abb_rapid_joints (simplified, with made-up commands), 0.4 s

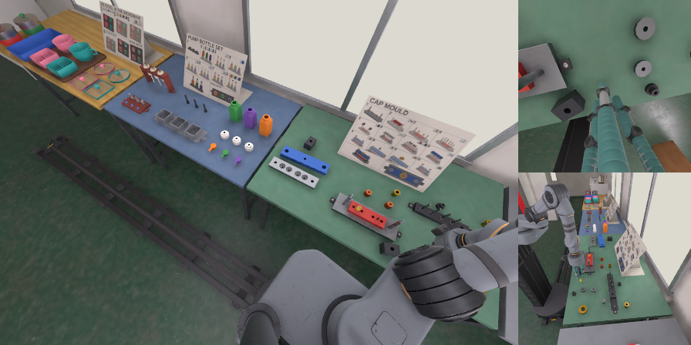R joints 10 20 54 124 -3 2 -67, 468 -177 63, -1 0 -100, 62 -78 -1, 29. Torso joints 874. Base. Head 40 60. Camera -9 211 891, 38 32 -87, 64 -77 0
MoveAbsJ [10.1,20.3,54.5,123.9,-3.5,2.3,-66.5], v10, fine, tool0;
g_MoveTo 29.3;
Set_torso [874.5];
Set_base [0.0,0.0,0.0];
Set_head [40.0,60.3];

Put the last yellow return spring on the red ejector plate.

MoveAbsJ [9.4,21.2,55.6,123.3,-4.7,1.6,-65.0], v20, fine, tool0;
Set_base [-0.1,0.1,0.0];
